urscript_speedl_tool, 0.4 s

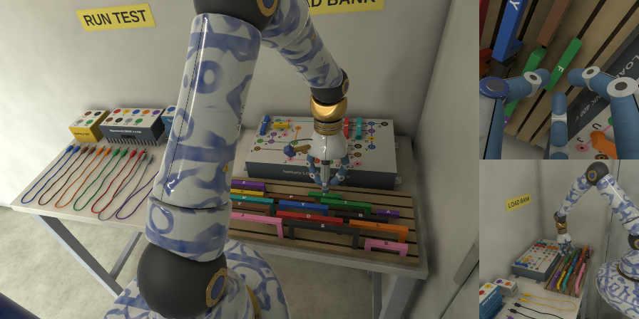R 112 592 527, -4 99 -16, 28 16 95, 22, tips 0 -19 146, 17 9 146, -16 9 146. Base. Camera 645, -12 67 73, 99 17 0

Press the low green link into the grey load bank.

speedl(in_tool([0.002, 0.015, 0.080, -0.03, 0.01, -0.02]), a=5)
rq_move(220)
set_thumb([0.000, 0.008, 0.000])
set_index([-0.003, -0.003, 0.000])
set_middle([0.006, -0.003, 0.000])
set_base([0.000, 0.000, 0.000])
